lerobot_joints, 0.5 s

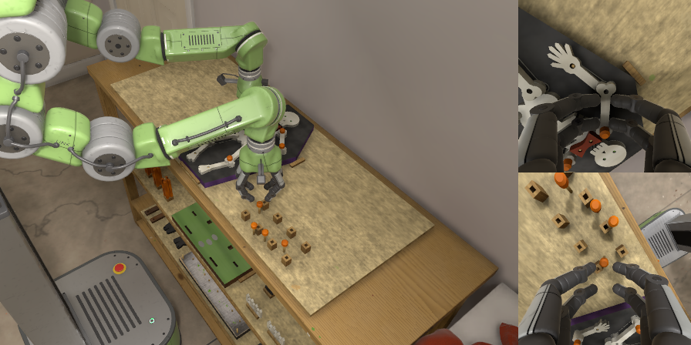R joints 22 -25 68 63 131 134 -37, 427 -338 72, 0 0 -100, -82 57 0, 23, tips 19 -19 147, 18 20 146, -18 20 146, -18 -19 146. L joints -29 42 10 39 143 106 38, 600 -70 41, 7 3 -100, 73 68 7, 12, tips 18 15 130, 18 -13 130, -18 -13 131, -18 14 130. Torso joints 793. Base. Camera -20 -911 893, 42 55 -72, 80 -60 2
{"right_j1.pos": 22.1, "right_j2.pos": -25.3, "right_j3.pos": 67.9, "right_j4.pos": 63.1, "right_j5.pos": 130.5, "right_j6.pos": 133.8, "right_j7.pos": -37.2, "right_grip.pos": 18, "right_thumb_x.pos": 18.6, "right_thumb_y.pos": -19.3, "right_thumb_z.pos": 146.9, "right_index_x.pos": 18.4, "right_index_y.pos": 19.6, "right_index_z.pos": 146.4, "right_middle_x.pos": -18.4, "right_middle_y.pos": 19.7, "right_middle_z.pos": 146.5, "right_ring_x.pos": -18.4, "right_ring_y.pos": -19.1, "right_ring_z.pos": 146.5, "left_j1.pos": -28.8, "left_j2.pos": 41.6, "left_j3.pos": 9.6, "left_j4.pos": 39.3, "left_j5.pos": 142.7, "left_j6.pos": 106.4, "left_j7.pos": 37.8, "left_grip.pos": 10, "left_thumb_x.pos": 18.4, "left_thumb_y.pos": 14.8, "left_thumb_z.pos": 129.8, "left_index_x.pos": 18.4, "left_index_y.pos": -13.2, "left_index_z.pos": 129.7, "left_middle_x.pos": -18.4, "left_middle_y.pos": -13.5, "left_middle_z.pos": 130.5, "left_ring_x.pos": -18.4, "left_ring_y.pos": 13.8, "left_ring_z.pos": 130.4, "t1.pos": 792.7, "forward.pos": 0.0, "left.pos": 0.0, "turn_left.pos": 0.0}

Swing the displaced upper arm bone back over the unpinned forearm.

{"right_j1.pos": 22.1, "right_j2.pos": -25.4, "right_j3.pos": 67.9, "right_j4.pos": 63.1, "right_j5.pos": 130.5, "right_j6.pos": 133.8, "right_j7.pos": -37.1, "right_grip.pos": 18, "right_thumb_x.pos": 18.6, "right_thumb_y.pos": -18.7, "right_thumb_z.pos": 146.7, "right_index_x.pos": 18.4, "right_index_y.pos": 19.7, "right_index_z.pos": 146.4, "right_middle_x.pos": -18.4, "right_middle_y.pos": 19.3, "right_middle_z.pos": 146.3, "right_ring_x.pos": -18.4, "right_ring_y.pos": -18.8, "right_ring_z.pos": 146.3, "left_j1.pos": -27.7, "left_j2.pos": 38.6, "left_j3.pos": 12.9, "left_j4.pos": 43.0, "left_j5.pos": 140.8, "left_j6.pos": 117.1, "left_j7.pos": 51.3, "left_grip.pos": 17, "left_thumb_x.pos": 18.4, "left_thumb_y.pos": 19.2, "left_thumb_z.pos": 130.8, "left_index_x.pos": 18.4, "left_index_y.pos": -18.2, "left_index_z.pos": 130.7, "left_middle_x.pos": -18.4, "left_middle_y.pos": -19.4, "left_middle_z.pos": 130.6, "left_ring_x.pos": -18.4, "left_ring_y.pos": 18.9, "left_ring_z.pos": 130.3, "t1.pos": 792.7, "forward.pos": 0.0, "left.pos": 0.0, "turn_left.pos": 0.0}
